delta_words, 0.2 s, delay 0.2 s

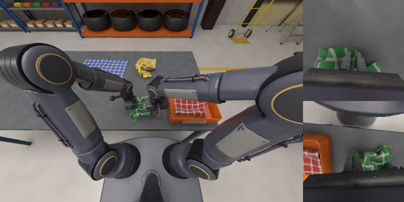R 25 522 249, 0 100 0, -98 0 -17, 3. L -136 618 334, 1 100 -1, -14 1 99, 14. Base. Head 0 58. Camera 1452, 0 85 53, 100 0 0

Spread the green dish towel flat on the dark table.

R right 0 close 3 L down 3 away 1 tipaway 0 close 7 B500500500
